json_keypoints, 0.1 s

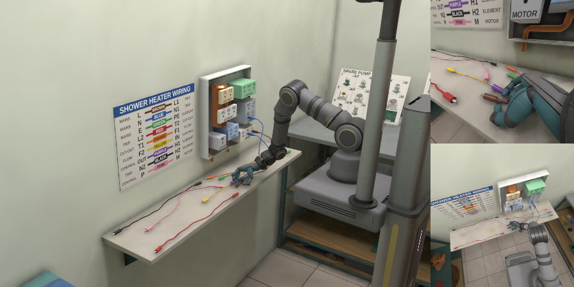R 487 72 3, -11 68 -73, 99 17 0, 11, tips 14 22 91, 15 55 91, 5 36 62. Base. Camera -471 1410 835, 59 -72 -37, -77 -63 1
{"arm": {"points": [500.0, -9.1, 90.1, 471.5, 69.4, 2.6, 502.1, 74.6, 2.8], "thumb": [14.5, 22.2, 90.7], "index": [14.8, 55.5, 90.6], "middle": [5.4, 36.2, 62.5]}, "base": [0.0, 0.0, 0.000]}

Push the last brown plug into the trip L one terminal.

{"arm": {"points": [497.3, 5.5, 88.9, 468.0, 84.0, 1.5, 499.4, 89.2, 1.5], "thumb": [14.6, 22.4, 90.8], "index": [13.9, 56.5, 91.5], "middle": [5.4, 36.2, 62.6]}}
